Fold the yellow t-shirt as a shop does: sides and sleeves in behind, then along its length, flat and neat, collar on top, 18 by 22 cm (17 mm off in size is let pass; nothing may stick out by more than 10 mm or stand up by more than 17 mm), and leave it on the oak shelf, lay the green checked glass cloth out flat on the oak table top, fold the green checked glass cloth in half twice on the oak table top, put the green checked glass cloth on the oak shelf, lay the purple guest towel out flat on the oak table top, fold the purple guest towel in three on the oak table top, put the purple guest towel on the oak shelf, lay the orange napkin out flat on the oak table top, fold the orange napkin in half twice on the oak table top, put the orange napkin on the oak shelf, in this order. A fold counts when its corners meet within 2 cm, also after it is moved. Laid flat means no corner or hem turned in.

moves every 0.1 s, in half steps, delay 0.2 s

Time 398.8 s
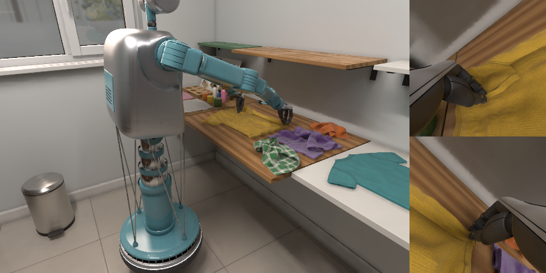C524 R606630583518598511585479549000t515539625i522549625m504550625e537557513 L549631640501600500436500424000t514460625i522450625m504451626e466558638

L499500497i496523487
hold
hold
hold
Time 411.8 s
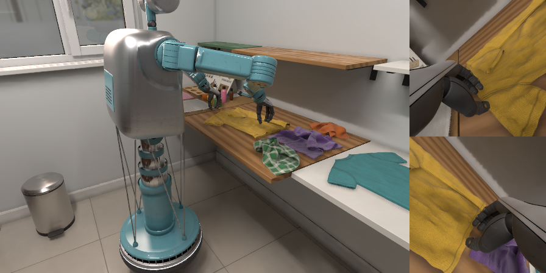C524 R568618556500600500582499557028t515525624i521568625m504569625e545541475 L507618613501600500426500433027t515475624i521432625m504432625e446553656

R464524478e494510485 L472524452499478502500
R470522481 L475520458499482502500
R478516485 L482514471500488500500
R486508492 L491510483502494501500
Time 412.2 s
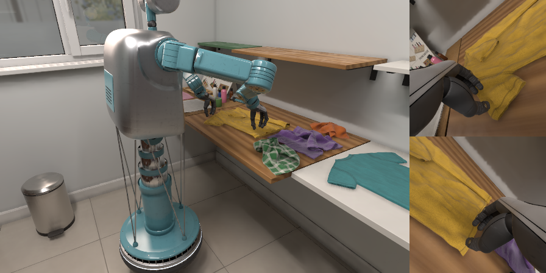C524 R560623551500600501582499557028t515525624i521568625m504569625e543544470 L501623602500600500438500422027t515475624i521432625m504432625e453562648

L497504494
R500502500
hold
hold
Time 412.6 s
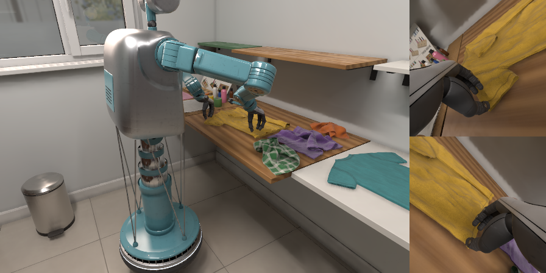C524 R558625550500600500582500557028t515525624i521568625m504569625e543545469 L499625599500600500441500419027t515475624i521432625m504432625e454566644

R500502500 L500504500
R499506502 L500508500
R501512503 L500514500
R502518501 L503518499
